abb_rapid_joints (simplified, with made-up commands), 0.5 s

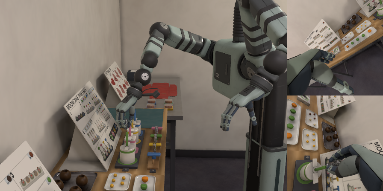R joints 115 0 55 85 39 5 -27, 560 63 151, 0 0 -100, 90 44 0, 8, tips 13 29 104, 20 49 105, 5 51 105, -8 36 47. L joints 157 10 -82 126 -62 -16 -48, 307 471 273, 0 0 -100, -100 0 0, 81, tips 13 10 103, 18 -89 104, 3 -89 105, -11 -90 102. Torso joints 806. Base. Camera 805 1329 625, -23 -94 -26, -97 25 -2
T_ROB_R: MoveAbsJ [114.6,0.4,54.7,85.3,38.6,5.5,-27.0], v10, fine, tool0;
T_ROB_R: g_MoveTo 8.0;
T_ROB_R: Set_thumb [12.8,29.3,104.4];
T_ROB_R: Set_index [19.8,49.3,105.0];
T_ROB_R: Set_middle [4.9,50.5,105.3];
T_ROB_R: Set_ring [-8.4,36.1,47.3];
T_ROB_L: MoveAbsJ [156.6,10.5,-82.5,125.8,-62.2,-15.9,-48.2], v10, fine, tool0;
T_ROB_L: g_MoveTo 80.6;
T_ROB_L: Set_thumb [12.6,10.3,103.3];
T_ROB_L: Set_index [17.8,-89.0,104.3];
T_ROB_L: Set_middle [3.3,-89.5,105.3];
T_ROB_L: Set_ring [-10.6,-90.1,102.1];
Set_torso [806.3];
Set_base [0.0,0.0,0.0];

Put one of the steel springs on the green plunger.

T_ROB_R: MoveAbsJ [112.6,0.1,53.4,85.2,37.2,7.4,-27.3], v40, fine, tool0;
T_ROB_R: g_MoveTo 0.0;
T_ROB_R: Set_thumb [13.7,37.9,101.8];
T_ROB_R: Set_index [18.8,44.7,103.3];
T_ROB_R: Set_middle [4.9,45.7,103.3];
T_ROB_R: Set_ring [-8.3,35.8,47.6];
Set_base [0.1,0.0,0.0];
